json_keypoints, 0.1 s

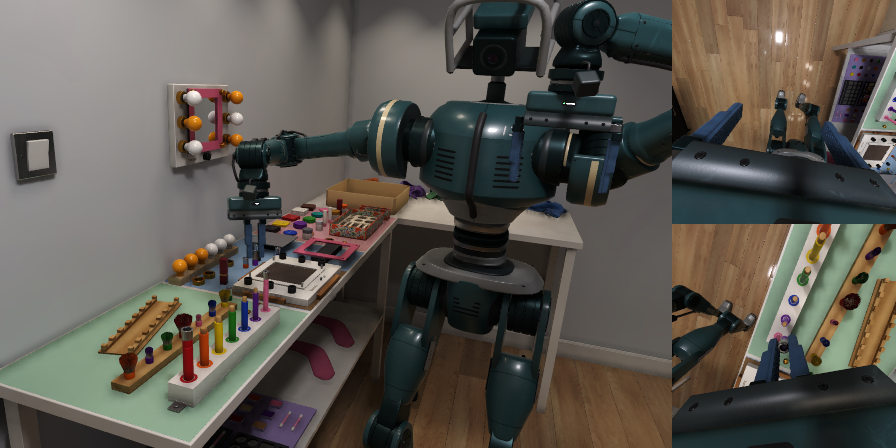R 338 -402 191, 13 14 -98, 71 -70 0, 14. L 380 173 438, 0 0 -100, 0 -100 0, 110. Base. Camera 1166 226 556, -85 -45 -27, -48 88 5
{"right": {"points": [322.6, -418.0, 308.5, 325.8, -389.9, 190.7, 349.9, -413.6, 190.5]}, "left": {"points": [379.5, 172.9, 557.8, 379.7, 108.0, 437.8, 379.5, 238.0, 437.8]}, "base": [0.0, 0.0, 0.000]}

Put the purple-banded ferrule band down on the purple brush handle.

{"right": {"points": [336.1, -409.1, 287.4, 341.9, -385.8, 169.4, 356.7, -399.3, 169.1]}, "left": {"points": [379.2, 172.9, 558.0, 379.3, 107.8, 438.0, 379.2, 237.8, 438.0]}, "base": [0.1, 0.0, 0.000]}
